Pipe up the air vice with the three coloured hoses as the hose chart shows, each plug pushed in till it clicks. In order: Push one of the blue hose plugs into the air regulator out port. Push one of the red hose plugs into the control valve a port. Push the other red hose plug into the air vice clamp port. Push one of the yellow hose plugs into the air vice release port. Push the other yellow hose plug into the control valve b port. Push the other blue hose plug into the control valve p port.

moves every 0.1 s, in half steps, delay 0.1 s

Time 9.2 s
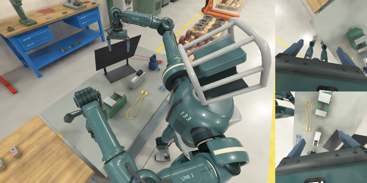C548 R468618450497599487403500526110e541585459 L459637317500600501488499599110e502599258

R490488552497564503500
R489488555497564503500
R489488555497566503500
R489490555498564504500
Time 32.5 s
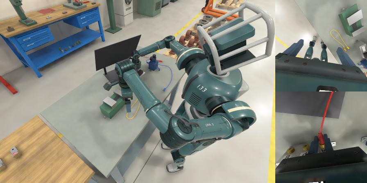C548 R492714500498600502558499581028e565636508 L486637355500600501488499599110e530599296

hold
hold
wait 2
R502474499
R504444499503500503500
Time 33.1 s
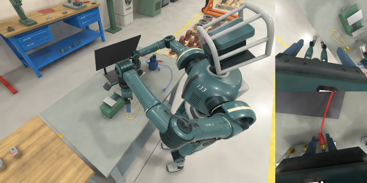C548 R493714500498600503558499581031e565635508 L486637355500600501488499599110e530599296

R510418499508502509500
R523408501511506512500
R548414506509506511500
R570426513507506508500e575406498
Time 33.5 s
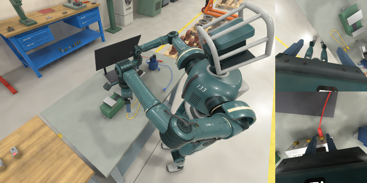C548 R496697500491599509560499580031e575621510 L486637355500600501488499599110e530599296

R588442524500504500500e583408488
R596452533492502494500e582420481
R594464543488498489500e577438478
R589470552489494491500
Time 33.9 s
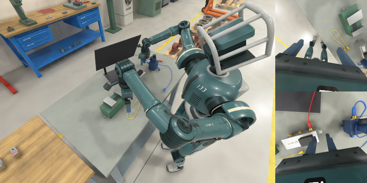C548 R515685506492599508562499578031e592603507 L487637355500600501488499599110e530599296

R581476562492492491500
R576480569495492491500
R574484581498490494500
R572486594497488497500
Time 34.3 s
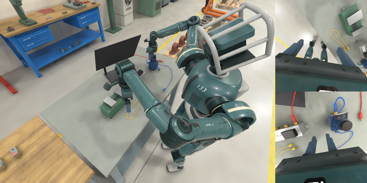C548 R532680520497600502557500582031e603598502 L487637355500600501488499599110e530599296

R573492604497486497500
R568504608497484497500e515522505
R564526606499482496500e499534514
R556552597498482494500e483542520
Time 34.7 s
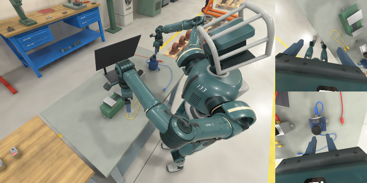C548 R547679542499600500548501588031e607601503 L487637355500600501488499599110e530599296

R547580584498484494500
R537598569499484493500
R526600554501486492500
R521590542501488492500
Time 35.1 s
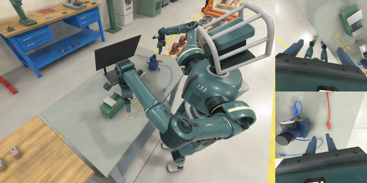C548 R557697558504600497538501593031e598613508 L487637355500600501488499599110e530599296

R515568532500490494500
R509546522502494496500
R505524512
hold
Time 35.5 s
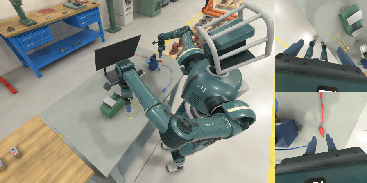C548 R560710565508600498532500595031e591619510 L486637355500600501488499599110e530599296

hold
hold
R503520497
R505540496500502500500
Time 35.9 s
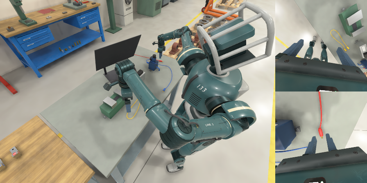C548 R560710565508600498532499595031e591619510 L487637355500600501488499599110e530599296

R505550496
R503548497
R503540497
R502530499500500500469
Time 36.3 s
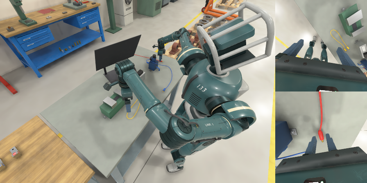C548 R561720564508600498533499594031e586623511 L487637355500600501488499599110e530599296

R503514500
hold
R501500502
hold
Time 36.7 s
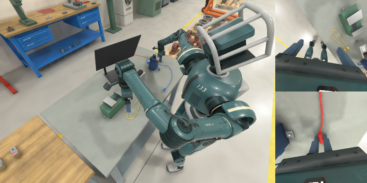C548 R561723564508600498533499594014e585624511 L486637355500600501488499599110e530599296

hold
hold
hold
R497472500500502500500
R493442498501504502500e540474497
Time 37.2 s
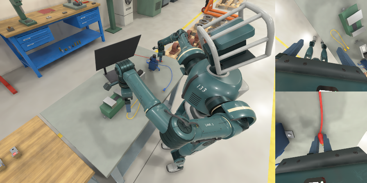C548 R561721564508600498534499594014e586623511 L486637355500600501488499599110e530599296

R480412499501512504500e547466493
R460400497502522506500
R434408494504534510500
R407424486505544514500
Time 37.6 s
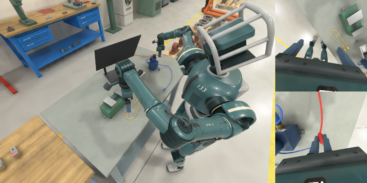C548 R553702563503600500548499588014e593616509 L487637355500600501488499599110e530599296

R392446475503550516500
R387466466505554517500
R388484452503554519500e486502502
R396496440504554520500e491504502
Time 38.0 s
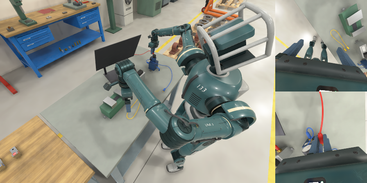C548 R530694556491600504577504563014e590614509 L486637355500600501488499599110e530599296

R417506427505550517500
R440514414503542513500
R459520408504530510500
R471520406504518505500
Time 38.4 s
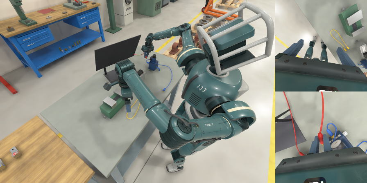C548 R516696539483598512592511538014e590612509 L486637355500600501488499599110e530599296

R477514401503502500500
R478508399505486496500
R469502407506468492500
R454496418509456489500
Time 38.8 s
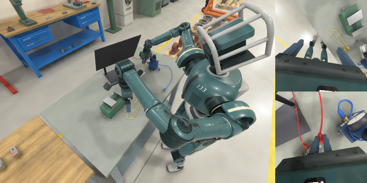C548 R510698518484598514588508547014e587612509 L487637355500600501488499599110e530599296

R436496431513454491500
R420498440514456495500
R416502441509462495500
R420504440502470493500
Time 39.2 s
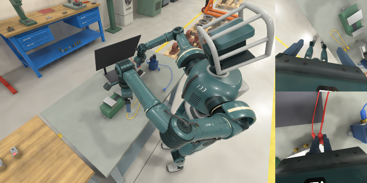C548 R494697504484597518569498572014e574624510 L487637355500600501488499599110e530599296

R434504441491478489500
R448504444485482486500
R467504457487488488500
R482504468489494491500e469514490
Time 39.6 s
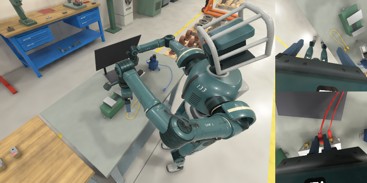C548 R483698493491599508558498581014e561636507 L486637355500600501488499599110e530599296

R494502484493498495500e485502495
R498500494
hold
hold
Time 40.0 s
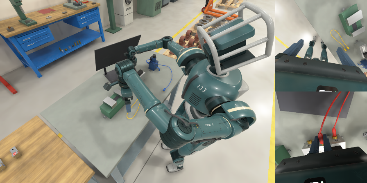C548 R482699491493600505558500582014e558636506 L486637355500600501488499599110e530599296

hold
B502503500
B506507500
B511511500
B515515500
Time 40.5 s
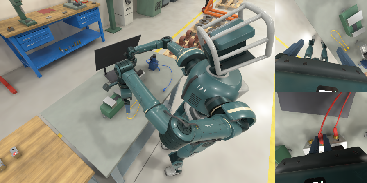C548 R480699488493600505558500582014e557636503 L485637353500600501488499599110e528599293

B518520500
B522524499
B525527499
B528530500
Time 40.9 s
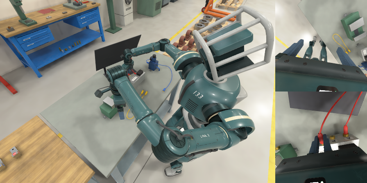C548 R473698477493600505558500582014e549636493 L477637342500600501488499599110e520599283

B530533500
B532535499
B534537499
B535538500
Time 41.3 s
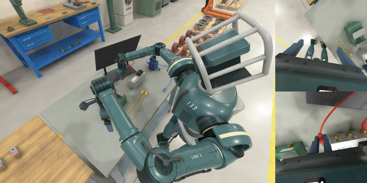C548 R461699461493600505558500582014e538636476 L465637326500600501488499599110e508599267

B535538500
B535538499
B535538499
B534537499
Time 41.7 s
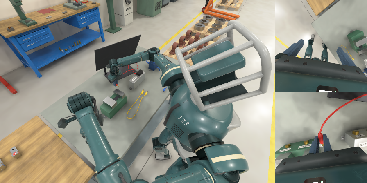C548 R449699443493600505558500581014e525636458 L452637308500600501488499599110e495599248

B532535500
B530533500
B528530500
B525526499
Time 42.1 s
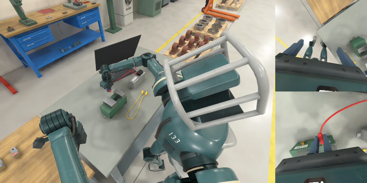C548 R437699427493600505558500581014e514636443 L441637292500600501488499599110e484599233

B521523499
B518520500
B514515500
B510511500
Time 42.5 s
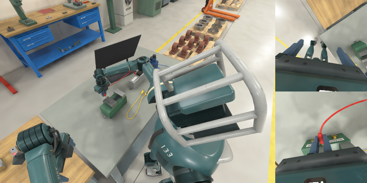C548 R431698418493600505558499581014e507636433 L434637282500600501488499599110e477599223

R500500503499500498500 B505506500
hold
hold
hold
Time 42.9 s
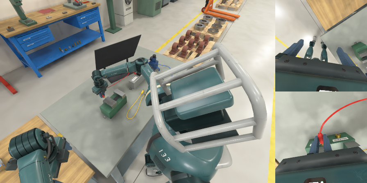C548 R430698417494600505558500581014e506636431 L433637281500600501488499599110e476599222

hold
hold
R476508497499500498500
R454520496495500494500
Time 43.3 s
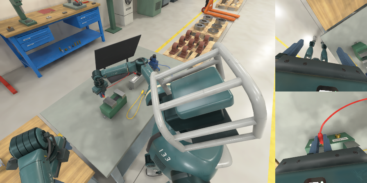C548 R428699416494600504558500581014e504637431 L433637281500600501488499599110e476599222

R452544494490500485500
R469564495487498479500
R488560495490498485500
R497544497495500494500
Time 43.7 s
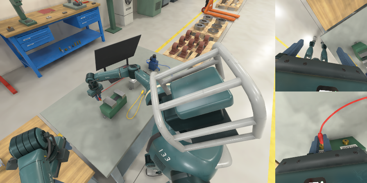C548 R421710415506600496558500582014e492646423 L433637281500600501488499599110e476599222

R500524500
hold
hold
hold
R505502490
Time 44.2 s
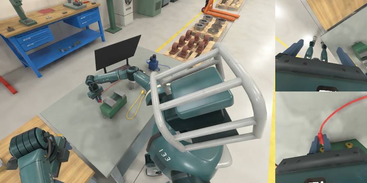C548 R421713415507600495558500582014e491647422 L433637281500600501488499599110e476599222

R508506482
R511508479
R512504484
R512502489
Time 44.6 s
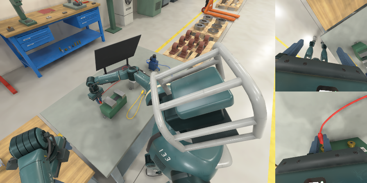C548 R422714412507600496558500582014e493647423 L433637281500600501488499599110e476599222

R510502494
R509500492
R511500491
hold
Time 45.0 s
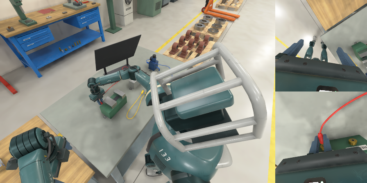C548 R425715410507600496558500582014e495647425 L433637281500600501488499599110e476599222

R505498496
hold
hold
R508498491497500497500
R517500485496500495500
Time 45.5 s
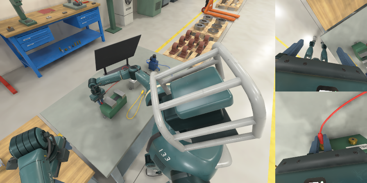C548 R425715410506600496558500582014e495647425 L433637281500600501488499599110e476599222

R523500480495500494500
R524500479495500491500
R523500480
hold
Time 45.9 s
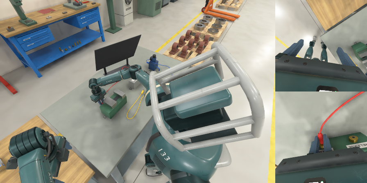C548 R428715408509599495558499581014e496646425 L432637281500600501488499599110e476599222

R503498495499498498500
R493498501501498502500
R490496504
R491498502500500503500
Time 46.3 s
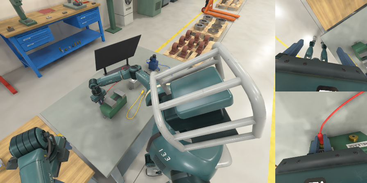C548 R428715408508600496558499582014e495647425 L433637281500600501488499599110e476599222

hold
hold
R494498502501502504517
hold
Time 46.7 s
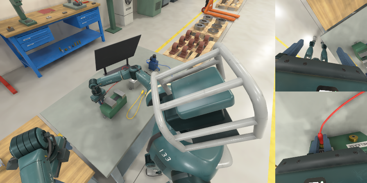C548 R428715408508600495558499582014e496646425 L433637281500600501488499599110e476599222

hold
hold
hold
hold
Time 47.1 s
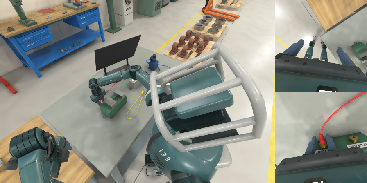C548 R427715409506600495558500581031e496646425 L433637281500600501488499599110e476599222

R500500500
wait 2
R500470500
R500436500500498500500
R501404502500492500500
R511388504500482500500
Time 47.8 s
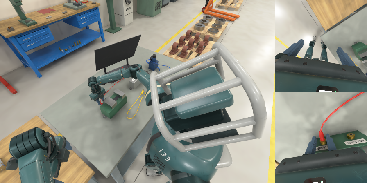C548 R427706409506600496557500582031e497643427 L433637281500600501488499599110e476599222

R541404520502462499500
R577434536500444497500
R602468549499436498500
R613490553499434498500
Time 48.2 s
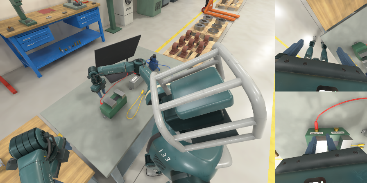C548 R438688414507600499529499596031e510632433 L433637281500600501488499599110e476599222

R616500553499432498500
R616500553499434498500e609420506
R615498556499434498500
R614498554497434500500
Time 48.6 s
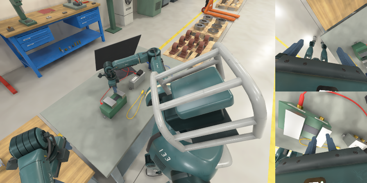C548 R462688425508600502481499598031e534615435 L433637281500600501488499599110e476599222

R614500554499434498500
R613500553500434500500e599448464
R614500554500432500500e599460458
R610504552499432498500e588472457
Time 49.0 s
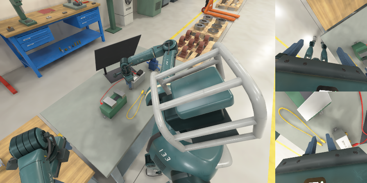C548 R487688437505600506437499578031e556603427 L433637281500600501488499599110e476599222

R600528547499434498500e569484463
R583556539500438500500e547502477
R548578524500460500500e511516501
R518586508e480524520
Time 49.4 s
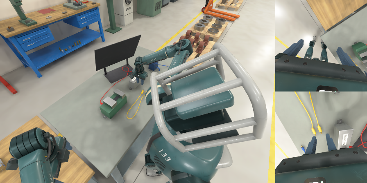C548 R506696446502600508409499542031e566603423 L433637281500600501488499599110e476599222

R503574503e470524524
R500550500502500499500e478518517
R500524500
hold
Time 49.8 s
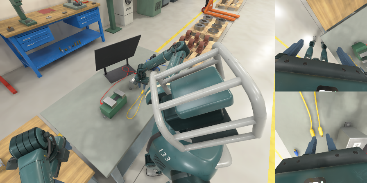C548 R507710447503600508408500539031e561607427 L433637281500600501488499599110e476599222

hold
hold
R500520500500498500500
R501540502
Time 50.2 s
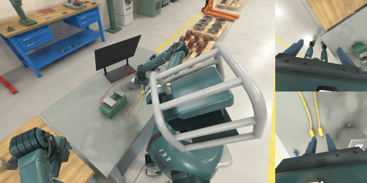C548 R507711447503600508408500539031e560607427 L433637281500600501488499599110e476599222

R501550504
R501548504
R501538502
R501528502500500500469
